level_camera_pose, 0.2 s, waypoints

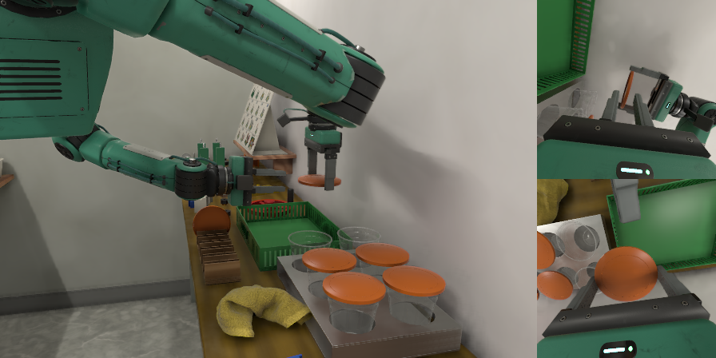R 125 240 995, 0 100 1, -25 -1 97, 102. L 28 244 989, 96 7 28, 4 -99 12, 26. Base. Camera 452, 0 23 97, 100 0 0
R531560499500600501475499597102 L507561497596507528504401512026 B500500500

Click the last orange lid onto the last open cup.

R535562494500600501468499595092 L504561500593516533507404526026
